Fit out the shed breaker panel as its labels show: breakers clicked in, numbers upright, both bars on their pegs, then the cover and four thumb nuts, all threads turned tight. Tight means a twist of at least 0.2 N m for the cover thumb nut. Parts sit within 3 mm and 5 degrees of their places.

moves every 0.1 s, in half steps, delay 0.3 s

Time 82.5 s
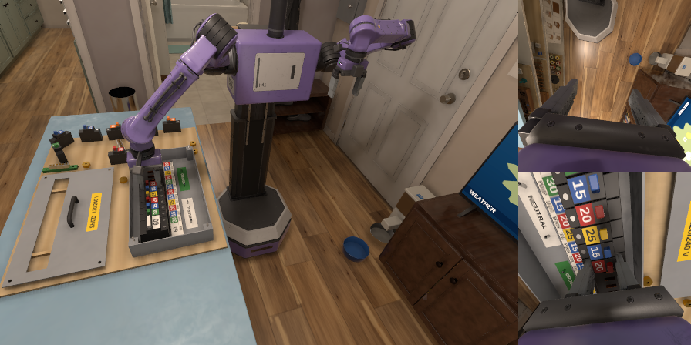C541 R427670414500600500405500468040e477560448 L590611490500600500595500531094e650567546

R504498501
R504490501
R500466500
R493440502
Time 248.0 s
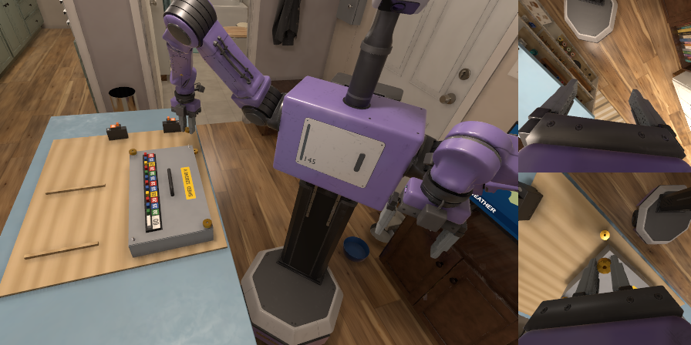C541 R447654472500600500597500476024e468542416 L585611329500600500589500454094e668567326

hold
hold
hold
hold
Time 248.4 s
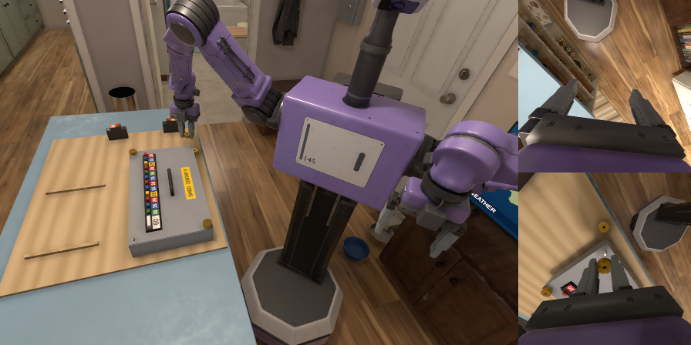C541 R447656468500600500599499489024e470541414 L585611329500600500589500454094e668567326

R500500500
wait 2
R503518499
R503536499
R503546499
R500540500501500503500
R500528500
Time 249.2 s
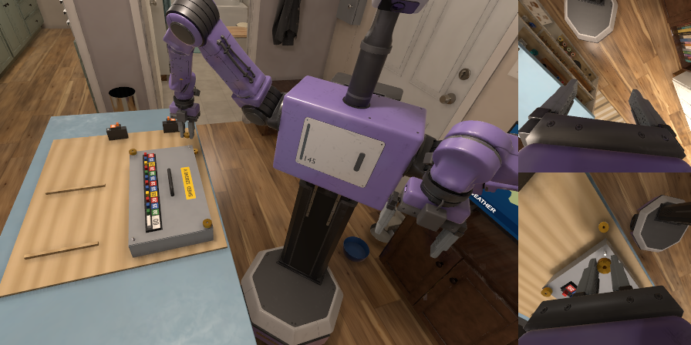C541 R447656468500600500599500489024e469541415 L585611329500600500589500454094e668567326

R503520499
R503516499500500500500
R500516500
R500516500
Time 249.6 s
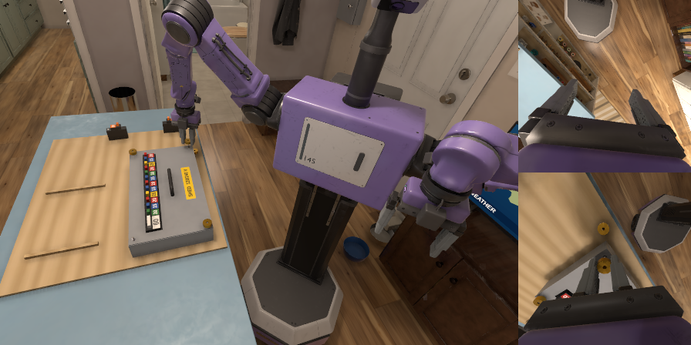C541 R448664468500600500599500489024e466542420 L585611329500600500589500454094e668567326

R500514500
R500508500
hold
hold
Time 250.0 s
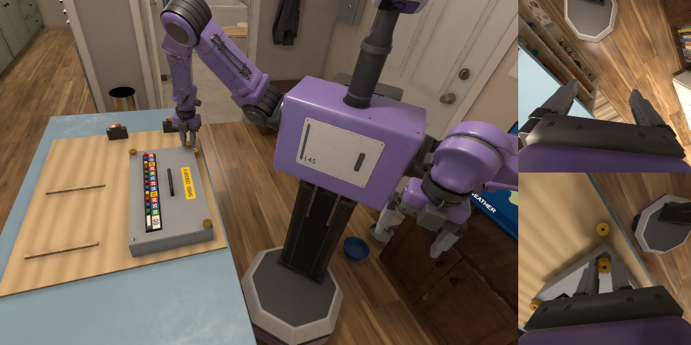C541 R448666468500600500599500489024e464543422 L585611329500600500589500454094e668567326

hold
R500504500500550500500e492512485
R500504500500600500500
R500504500500638500500e485524468
